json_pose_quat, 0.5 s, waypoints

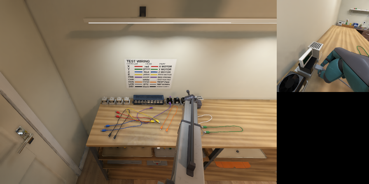R 651 -576 895, 49 -14 -86, -30 -95 -1, 0, tips 15 37 122, 16 62 122, 7 33 70, -8 29 64, -17 31 57. Base. Camera 34 144 1704, 74 -23 -64, -30 -95 0
{"arm": {"position": [0.651, -0.576, 0.895], "rotation": [0.033, 0.953, -0.149, 0.260], "gripper": 0.000, "thumb": [0.015, 0.037, 0.122], "index": [0.016, 0.062, 0.122], "middle": [0.007, 0.033, 0.070], "ring": [-0.008, 0.029, 0.064], "little": [-0.017, 0.031, 0.057]}, "base": [0.000, 0.000, 0.000]}

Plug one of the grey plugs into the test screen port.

{"arm": {"position": [0.663, -0.576, 0.894], "rotation": [0.033, 0.953, -0.149, 0.261], "thumb": [0.020, 0.064, 0.108], "index": [0.022, 0.032, 0.110], "middle": [0.007, 0.033, 0.071], "ring": [-0.009, 0.029, 0.063], "little": [-0.016, 0.031, 0.058]}}
